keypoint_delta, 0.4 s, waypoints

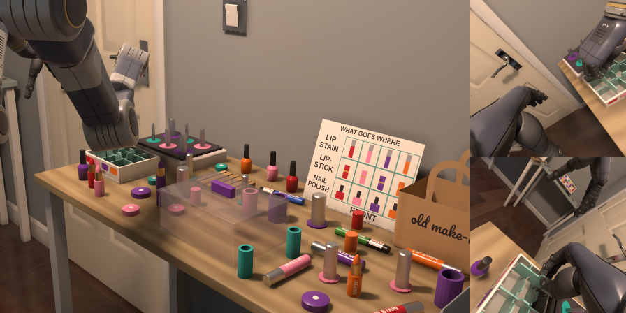R -320 433 1433, 5 99 15, -73 -6 68, 0, tips 15 40 124, 23 54 125, 7 53 125, -10 43 56, -22 42 51. L -493 347 1492, 0 100 0, -70 0 -72, 96, tips 15 12 123, 21 -106 124, 4 -106 125, -13 -107 122, -28 -104 102. Base. Camera 539, 1 33 94, 100 -2 0

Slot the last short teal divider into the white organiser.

R504505504493502489487501495t502513495i499494498m499492496r500499500l501500500 L500500500
